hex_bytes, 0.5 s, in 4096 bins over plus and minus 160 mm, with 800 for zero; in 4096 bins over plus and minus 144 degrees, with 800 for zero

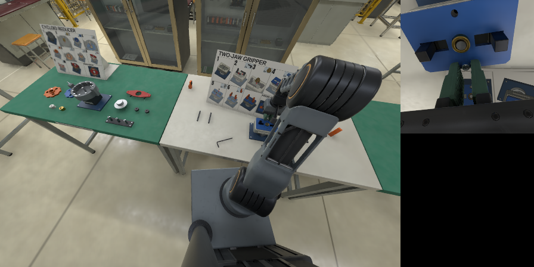R 357 563 436, 1 100 1, -98 1 19, 14. Base. Camera 661, 0 86 51, 100 0 0

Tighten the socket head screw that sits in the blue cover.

85E8957FB7FF7FD46FD9C800800800
